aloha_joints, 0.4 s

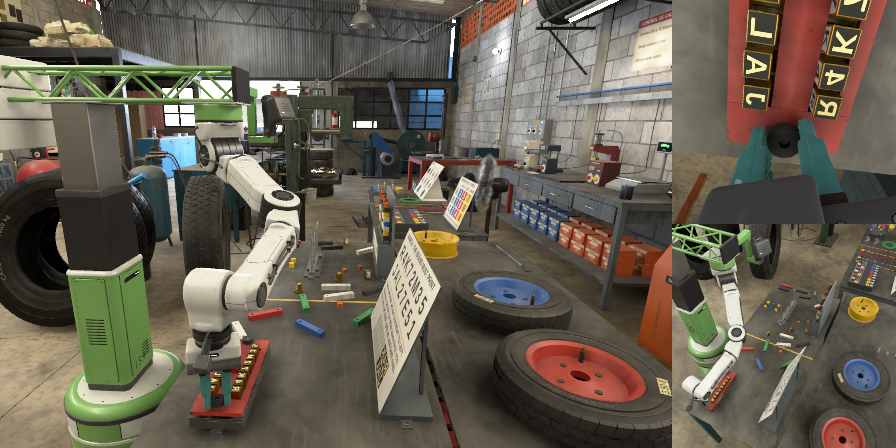R joints 43 72 90 52 -75 -79 154, 491 -585 70, 0 0 -100, 94 33 0, 25. Torso joints 504. Base. Camera 749 -1231 588, -5 97 -25, 100 5 1
[0.757, 1.250, 1.573, 0.913, -1.318, -1.371, 2.680, 0.27, 0.504, 0.000, 0.000, 0.000]

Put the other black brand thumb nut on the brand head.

[0.759, 1.250, 1.574, 0.909, -1.317, -1.376, 2.677, 0.43, 0.504, 0.000, 0.000, 0.000]
